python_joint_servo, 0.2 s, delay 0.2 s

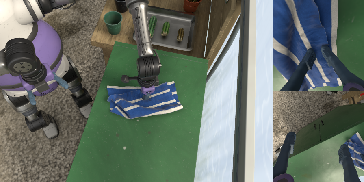R joints 114 0 -88 75 -67 98 -103, 439 66 1191, 0 0 -100, 0 100 0, 100. L joints -57 134 38 83 118 -69 91, 545 392 1016, 0 0 -100, -93 36 0, 15. Torso joints 277. Camera 876 136 1886, -37 24 -90, 52 85 1
right.servo_j([1.988, -0.008, -1.535, 1.302, -1.174, 1.706, -1.796])
right.gripper.move(0.100)
left.servo_j([-0.990, 2.345, 0.670, 1.451, 2.051, -1.202, 1.584])
left.gripper.move(0.015)
torso.move(0.277)

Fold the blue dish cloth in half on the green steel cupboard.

right.servo_j([1.989, -0.010, -1.535, 1.299, -1.174, 1.708, -1.797])
left.servo_j([-1.078, 2.470, 0.735, 1.327, 2.100, -1.207, 1.759])
